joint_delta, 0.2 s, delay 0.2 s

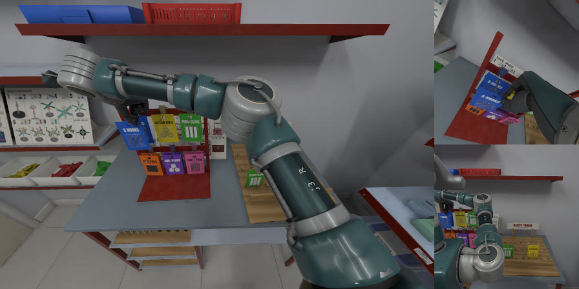R joints 109 -6 -87 68 63 -90 85, 614 194 380, 15 6 -99, 97 -20 13, 0, tips 15 41 124, 16 54 125, 7 45 64, -11 42 58, -22 42 52. Torso joints 754. Base. Camera 139 -14 627, 77 -12 -63, -16 -99 0

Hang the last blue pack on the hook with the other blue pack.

R488484498429489532453500t502508497i501493498m500499500r500500500l500500500 B500500500
